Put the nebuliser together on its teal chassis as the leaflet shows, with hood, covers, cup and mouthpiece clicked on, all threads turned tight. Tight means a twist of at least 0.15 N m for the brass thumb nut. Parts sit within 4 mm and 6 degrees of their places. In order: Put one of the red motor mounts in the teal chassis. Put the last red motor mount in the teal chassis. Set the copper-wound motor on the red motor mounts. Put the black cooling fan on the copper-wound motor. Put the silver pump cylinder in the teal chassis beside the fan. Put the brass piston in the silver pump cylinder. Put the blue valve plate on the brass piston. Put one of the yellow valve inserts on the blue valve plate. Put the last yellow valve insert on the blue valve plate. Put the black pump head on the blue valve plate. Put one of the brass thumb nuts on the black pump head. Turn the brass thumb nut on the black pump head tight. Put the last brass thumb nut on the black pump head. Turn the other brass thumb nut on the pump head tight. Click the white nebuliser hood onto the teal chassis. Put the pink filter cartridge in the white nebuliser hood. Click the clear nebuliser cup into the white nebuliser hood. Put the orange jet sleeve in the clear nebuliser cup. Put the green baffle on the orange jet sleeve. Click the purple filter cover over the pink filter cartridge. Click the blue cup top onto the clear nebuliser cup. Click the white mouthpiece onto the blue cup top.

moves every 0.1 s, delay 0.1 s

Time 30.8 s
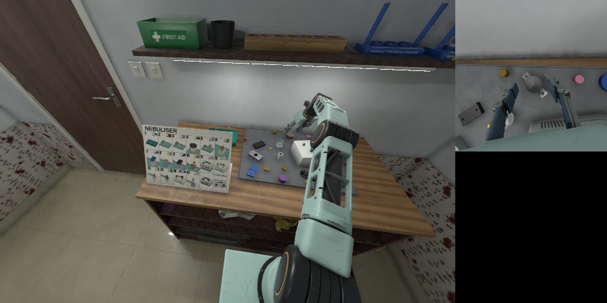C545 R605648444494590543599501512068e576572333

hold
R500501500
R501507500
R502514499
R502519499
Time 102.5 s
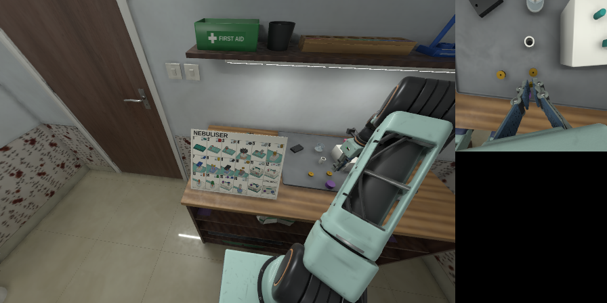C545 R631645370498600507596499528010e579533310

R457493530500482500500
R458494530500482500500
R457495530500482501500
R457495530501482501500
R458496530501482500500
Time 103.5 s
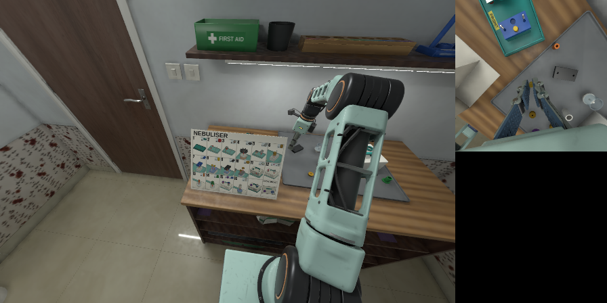C545 R583640404494600505556499583010e563538323

R456500532500481500500
R457501530501482500500
R458503529501483500500
R460505528501483500500
R471511521500488500500
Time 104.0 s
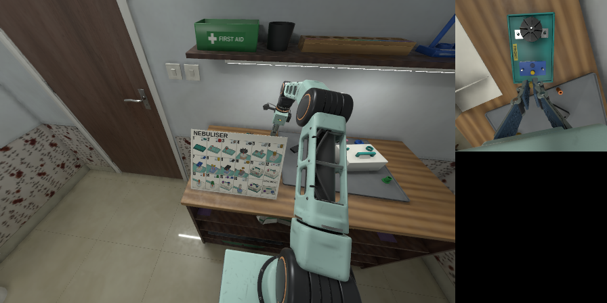C545 R562641419493600503527499596010e556548332

R484514512500493501500
R494510505501497501500
hold
hold
hold
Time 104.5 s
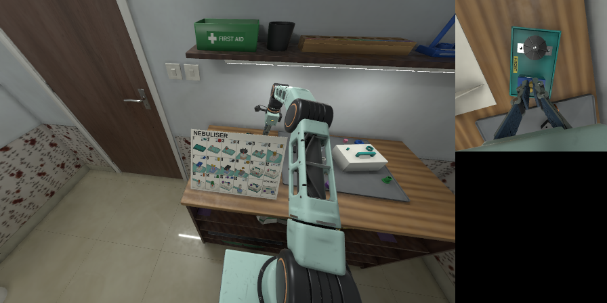C545 R556645423493600502518499598010e552557337

R501504500
R501507500500500499500
R501507500
R500505499
R500504499
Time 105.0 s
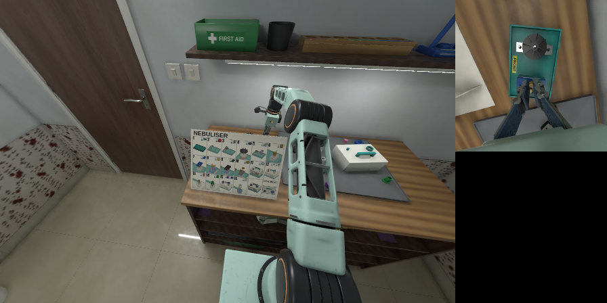C545 R556648423493600502518499598010e552558337

R501503500
R500502501
R500502500
hold
hold
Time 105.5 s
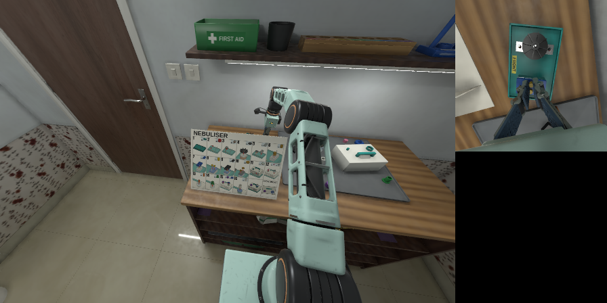C545 R556649423494600502518499598010e552558337

hold
R500500500500500500510
R500500501500500500507
hold
R500500500
hold
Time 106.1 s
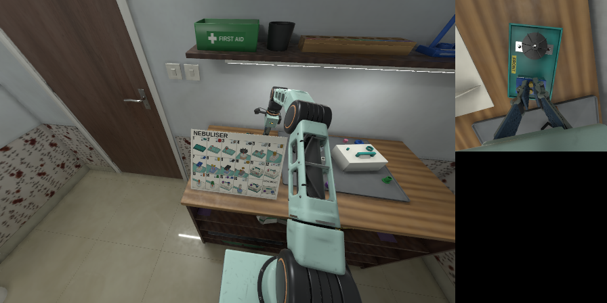C545 R556649423494600502518499598017e552558337

hold
hold
hold
R500488500
R500476500
R503474500500504500500
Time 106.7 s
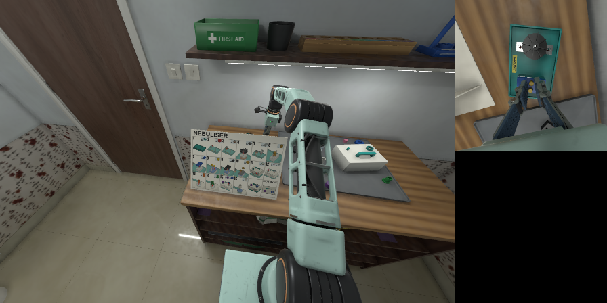C545 R556644423494600503518499598017e552556336

R506479500499509501503
R511487500499513501500
R513493499500517501507
R514497498501519501500
R514498499501519501505
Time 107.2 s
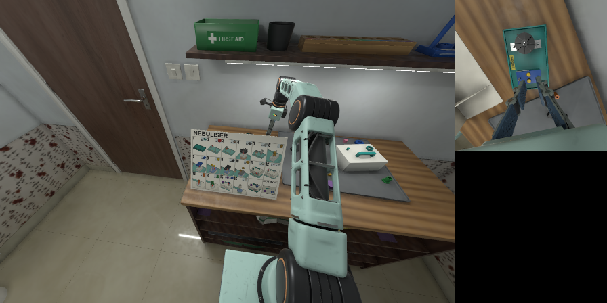C545 R562637423493600505544499590027e554552334

R514498500500519501500
R514499500500519501505
R514499499501518501500
R515500499501519500504
R515500499500519500500
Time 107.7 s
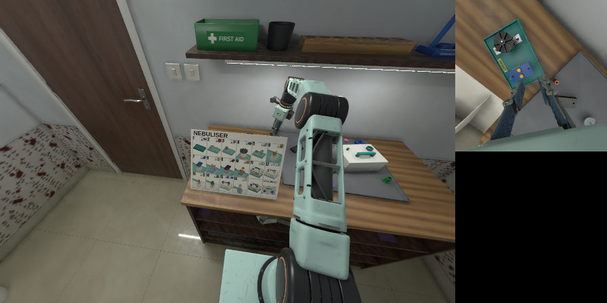C545 R570636422493599508573499569040e556550333

R514501499501519501504
R514500499501519501500
R514500499501519500504
R514501500501518500500
R514501499501518500504
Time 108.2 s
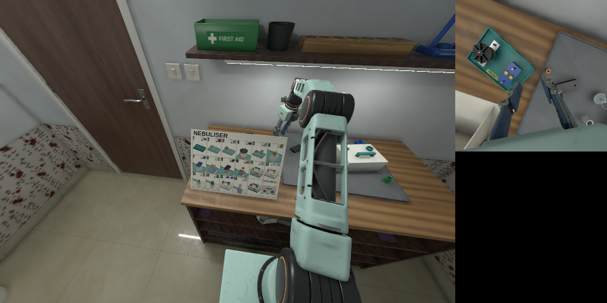C545 R577637422495599512592500538048e558548331

R515501499501519500500
R514502499501519500503
R514502499501519500500
R514502499501519500504
R514502499501519500500
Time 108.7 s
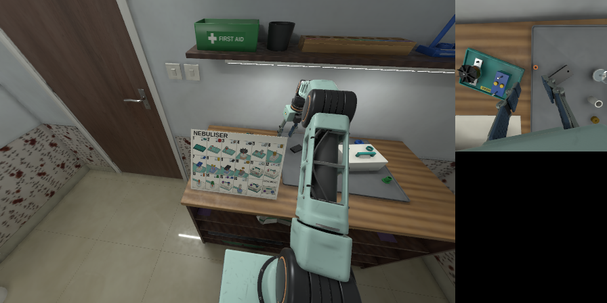C545 R586638421500599515600500502060e558547331

R514502499501518500500
R515503499501518500500
R514503499501519499500
R514503499501519499500
R514503499501518499503
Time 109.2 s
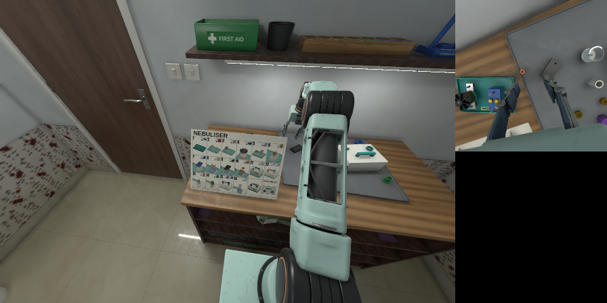C545 R593639421505599516594500467060e557548331

R515504499501518499500
R514504499501519499500
R513504499501519499500
R514505499501519499500
R515506499501519499500
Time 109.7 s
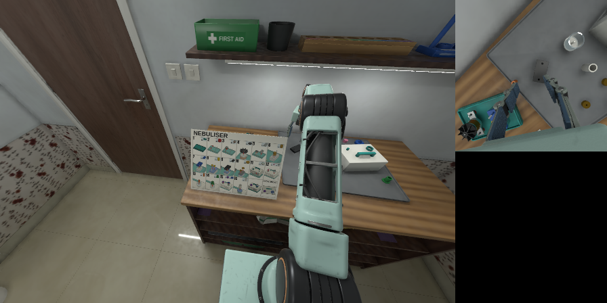C545 R601642420512598514576500435063e557552333

R515507499502519499500
R514508499501518499500
R514510499501518499500
R511513500501514499500
R508513499500510499500
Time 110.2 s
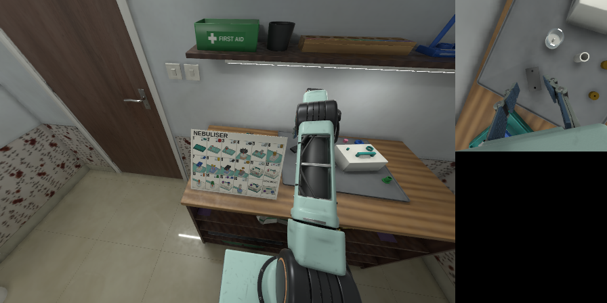C545 R608646419517598511552500415063e557557335

R504509499500506499500
hold
hold
hold
R500508501
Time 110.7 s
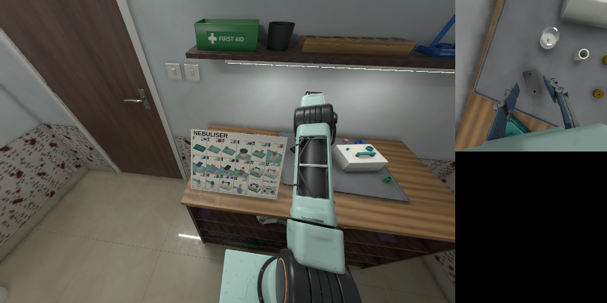C545 R610649419519598510546500411063e557560337

R499517501500499501500
R500521500
R500519499
R500514499
R500510500
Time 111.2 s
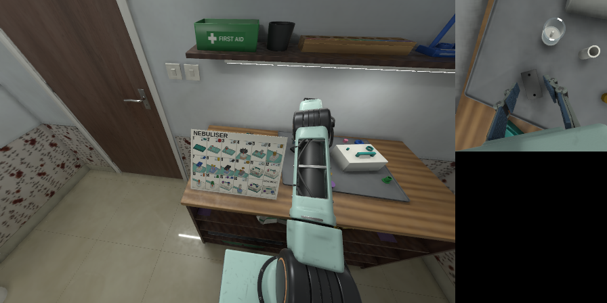C545 R609658419518598510547500412063e558564338

R500506500
R500504500
hold
hold
R500500500500500500460
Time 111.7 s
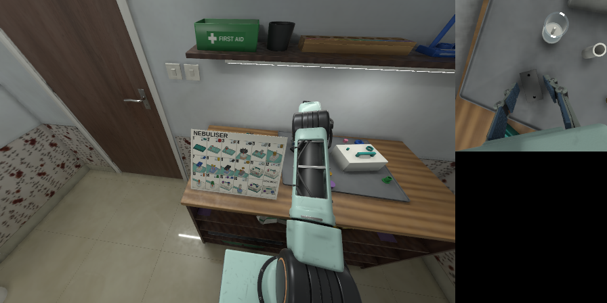C545 R609660419518598510547501412063e558565338

R500500501500500500460
R500500501500500500460
R500500500500500500460
R500500499500500500460
hold
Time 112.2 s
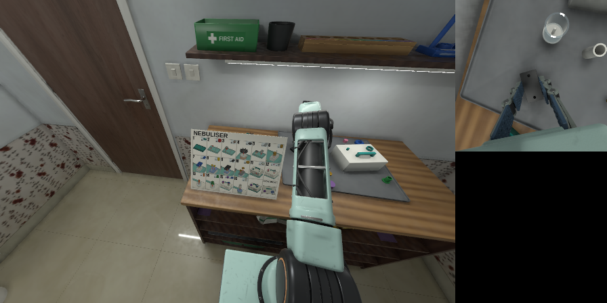C545 R610660419518598510547501412039e558565338

hold
hold
R499489500
R496477501500499500500
R487467501500496500500
R476466501500493500500e482473493
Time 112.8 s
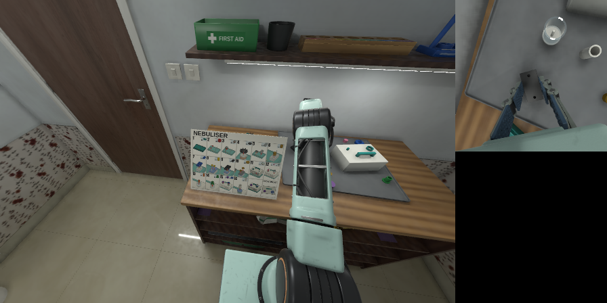C545 R608654420518598511548501412039e556560337

R465467502500489500500
R458471502499487500500
R455477502499486500500
R452482503499485500500
R450485503500485500500
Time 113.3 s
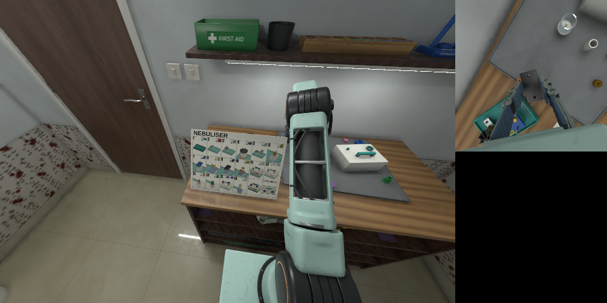C545 R587638421515598515567501426039e544545332

R450488503500485500500
R451494502499485501500
R455500502499486501500
R470508502500491501500
R485513501500495501500
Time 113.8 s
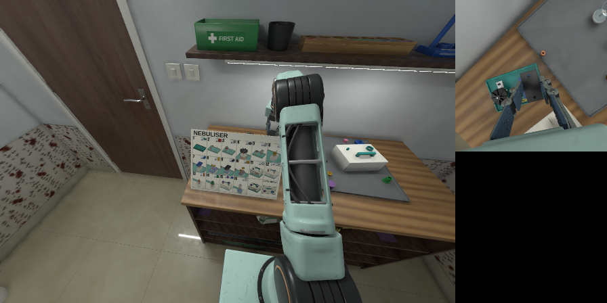C545 R561635422511598518585500447039e535539329

R495510500
R499503500
hold
R500500500
hold
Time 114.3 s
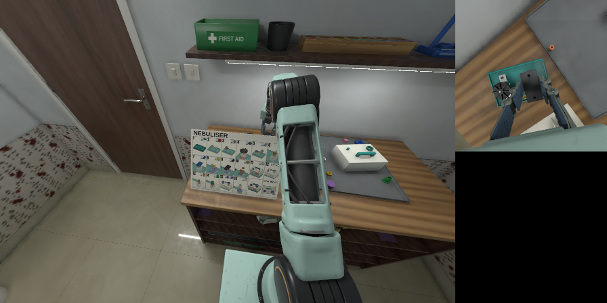C545 R559638423509598518586501449039e535540329

hold
R499504500500500499500
R498508500
R498508500
R500505500
R501505500
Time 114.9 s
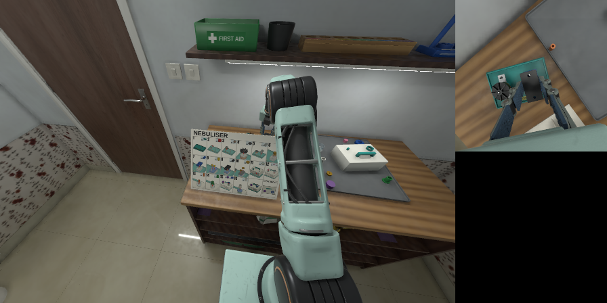C545 R558641423510598518586500449039e534541330

R500505500
R500504500
R500502500
R500501500
hold
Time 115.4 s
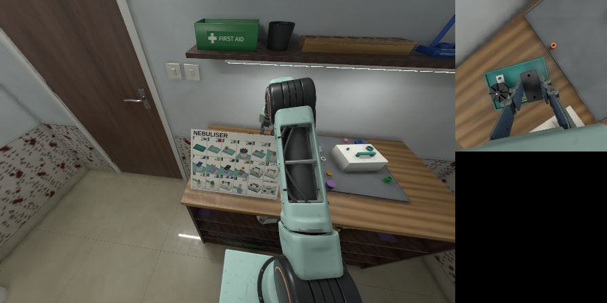C545 R558643423510598518586500449039e534542331

hold
R500504500
R500508500
R500511500
R500510499
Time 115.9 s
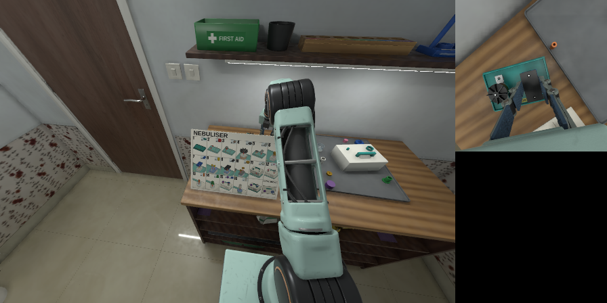C545 R558646423510598518586500449039e534543331

R500507500
R500503500500500500511
hold
hold
hold
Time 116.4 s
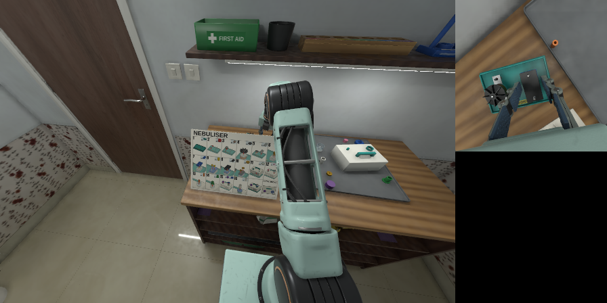C545 R558648423510598518586500449050e534544332

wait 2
R500489500
R501477500
R504471496500499500500
R510472490499498501500
R520475482498496501500
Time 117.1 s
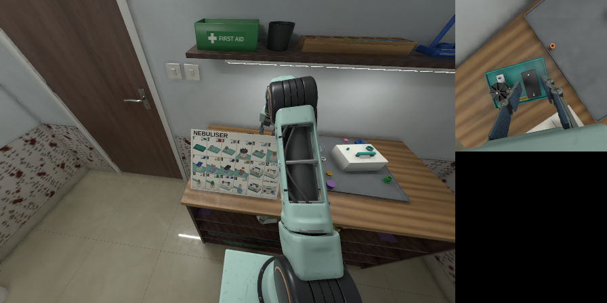C545 R560638421510598518587500450050e536538328

R528477474497494501500
R533482469497493502500
R534488467496493502500
R536494466495493502500
R535499466496493502497
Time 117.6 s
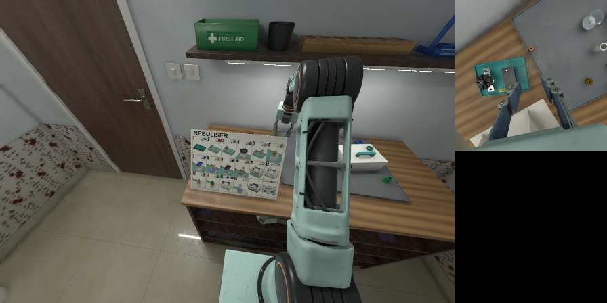C545 R576628406505599514592501461050e546527318

R536504465496493501497
R535508466496492501497
R535513467495492501500
R535515467496493501500e516501496
R533518468496493501500
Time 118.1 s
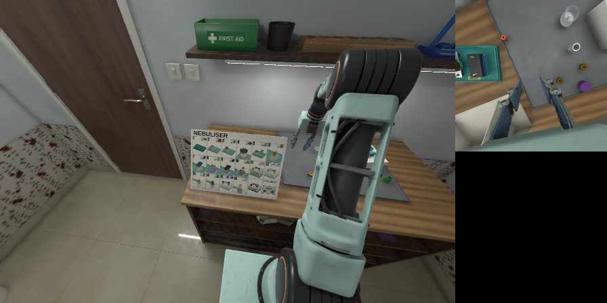C545 R595632387501600507597500475047e557525313

R531521470496494501500
R529527472496494500500
R524530477497495500500
R515526485498497500500
R507519493
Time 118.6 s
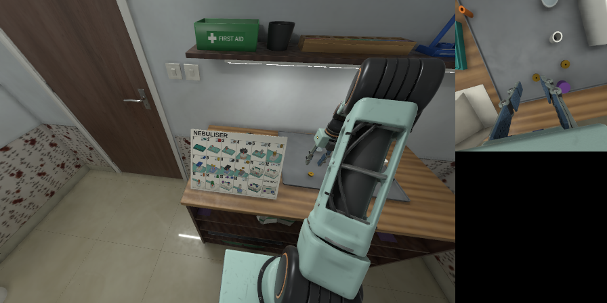C545 R611646372499600501599501485047e566529313

R502510498
hold
hold
hold
R500507500
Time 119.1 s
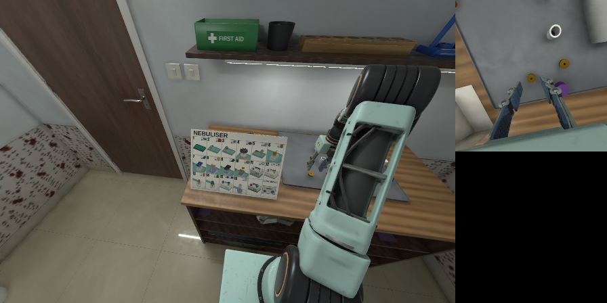C545 R612650371500600501599500486047e567530314

R500515500
R500519499
R500518499
R500514500
R500510500
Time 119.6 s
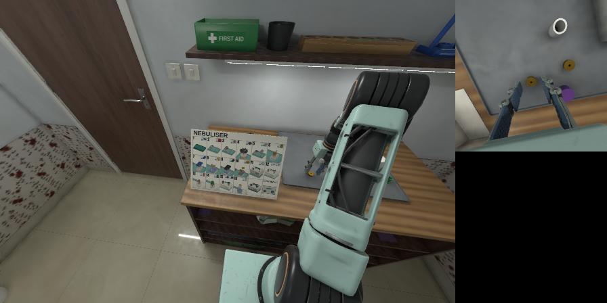C545 R612658370500600501599500485047e569534317

R500507500500499499500
R500504500
hold
hold
R500500500501500500460
R500500500500500500460
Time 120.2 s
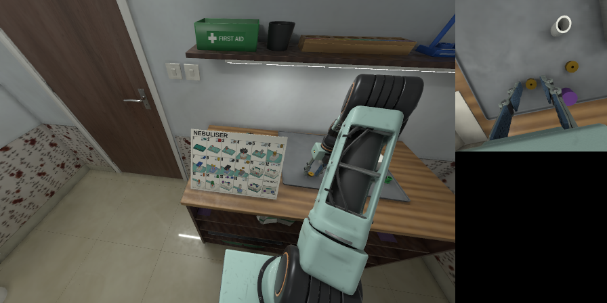C545 R612661371501600501599500486047e569535318

R500500500500500500460
R500500500500500500461
hold
R500500500
hold
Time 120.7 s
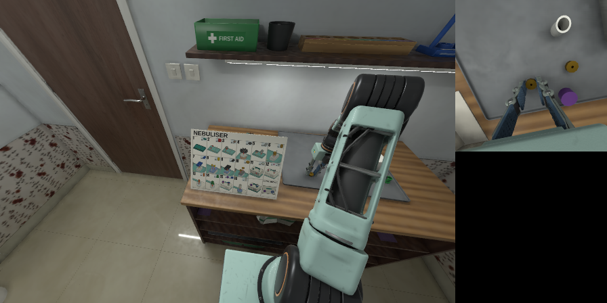C545 R612661371500600501599500486026e569535318

hold
R499489501
R497477504500498500500
R490472511500491500500
R484474518500485500500
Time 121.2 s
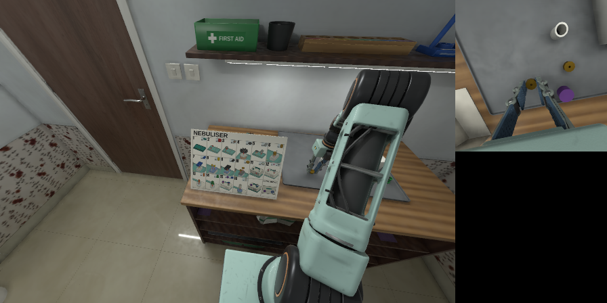C545 R610653373500600502600500492026e567531316

R480479523499483500500
R478483525500482501500
R478487525500481500500
R478489524500481500500
R478490525500481500500
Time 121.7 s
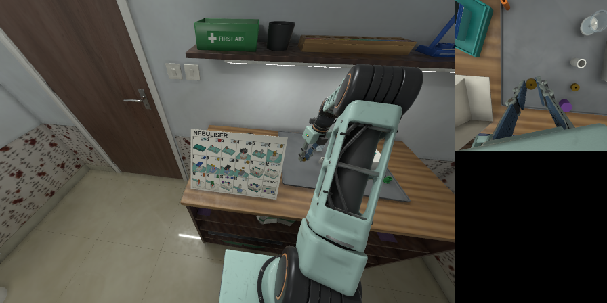C545 R598643386500600501596499527026e563531318

R478491525500481500500
R479493524500481500500
R477493525501481500500
R478494525501482500500
R478494525501481500500
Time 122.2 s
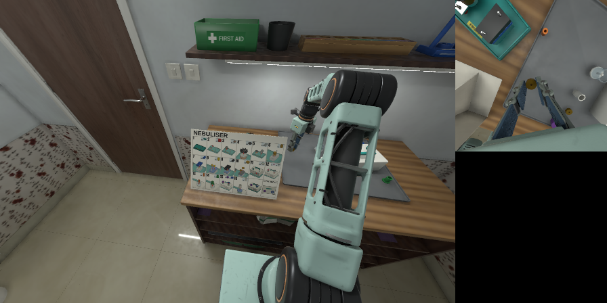C545 R586639400501600501580499560026e560536323

R478496525500481500500
R478497525500482500500
R478497525500481501500
R478497525501481500500
R479498524501481500500
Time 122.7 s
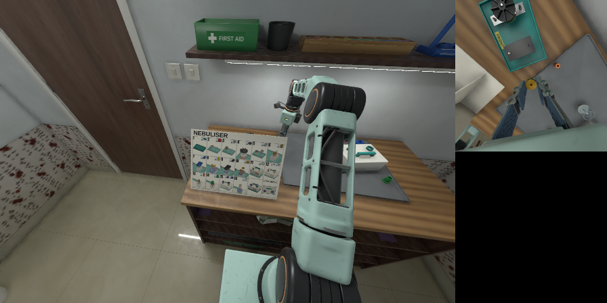C545 R574637414500600501554499584026e557545330

R478498525501481500500
R477499525501481500500
R479500525500482500500
R483503519500486500500
R489507512501491500500
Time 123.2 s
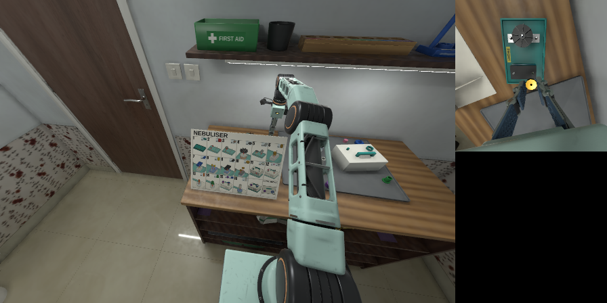C545 R563637426500600501522499597026e552562339

R495504506501495500500
R499501502
hold
hold
R500503500
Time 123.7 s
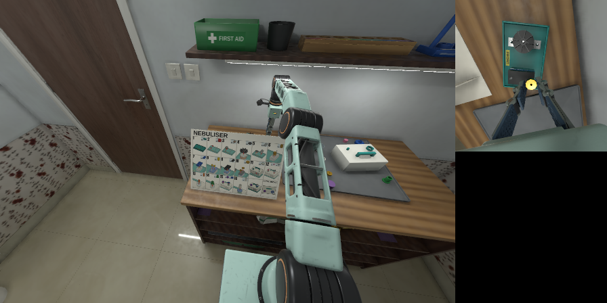C545 R562638428500600502518498598026e551565340

R500507500
R500508500
R500505500
R500504500
R500505500
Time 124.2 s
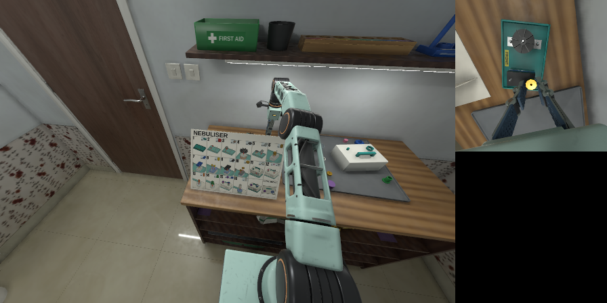C545 R561641428500600502518499598026e551565340

R500504500
R500503500
hold
hold
hold
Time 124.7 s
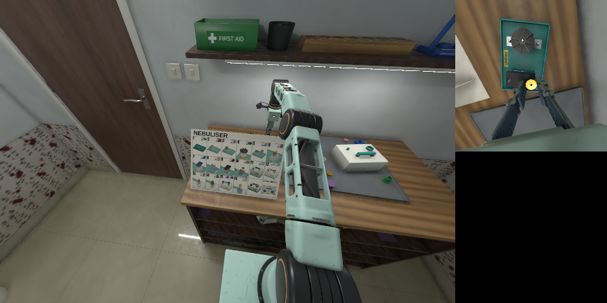C545 R561643428500600502518499598026e551566340

R500502500
R500504500500503500500
R500503500500522501500
R500501500500541501500
R500501500500550500500
R500501500499551500500
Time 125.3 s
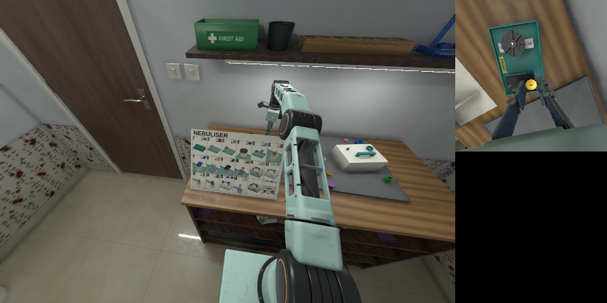C545 R561644428499600502557499582026e550565340

R500501500499552500500
R500501500500551500500
R500501500500551501500
R500501500500551501500
R500501499500551500500
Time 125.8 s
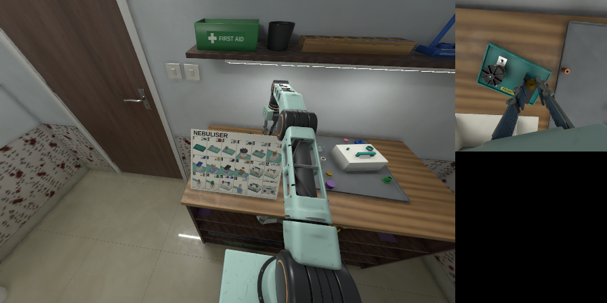C545 R562644428500600502600500498026e548566341

R500500499500551500500
R500500499500551501500
R500500500500551501500
R500500500500551501500
R500500500500551500500
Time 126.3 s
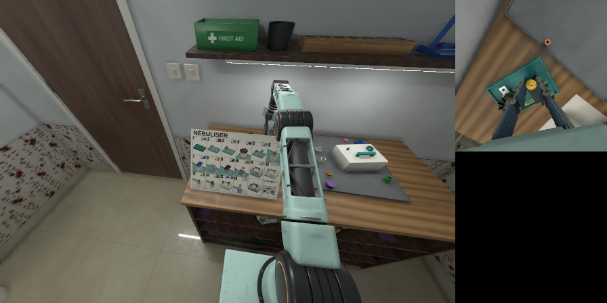C545 R562644428500600501554501416026e546567341

R500500500500551500500
R500500500500551500500
R500500500500552500500
R500500500500552500500
R500500500500551500500
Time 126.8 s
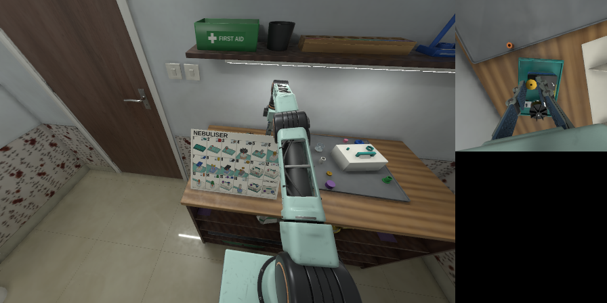C545 R562644428500600501460501408026e545568342

R500500500500551500500
R500500501500552500500
R500500501501548500500
R500500501501535500500
R500500501500520500500
